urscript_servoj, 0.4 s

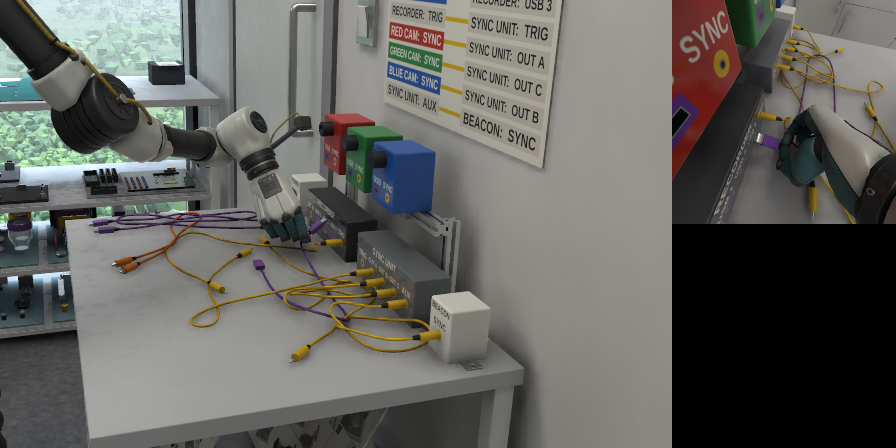R joints 15 30 56 -6 -86 158, 344 -620 23, 30 -36 -88, -91 -38 -16, 0, tips 16 38 107, 19 52 108, 7 45 63, -10 43 56, -22 42 51. Torso joints 453. Base. Camera -955 -890 494, 94 16 -31, 17 -98 3
servoj([0.2557, 0.5212, 0.9803, -0.1074, -1.5050, 2.7498])
rq_move(255)
set_thumb([0.016, 0.038, 0.107])
set_index([0.019, 0.052, 0.108])
set_middle([0.007, 0.045, 0.063])
set_ring([-0.010, 0.043, 0.056])
set_little([-0.022, 0.042, 0.051])
set_torso([0.453])
set_base([0.000, 0.000, 0.0000])

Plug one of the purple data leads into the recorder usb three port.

servoj([0.2524, 0.5037, 0.9176, -0.1446, -1.4185, 2.7936])
set_thumb([0.018, 0.045, 0.103])
set_index([0.021, 0.045, 0.104])
set_ring([-0.010, 0.043, 0.055])
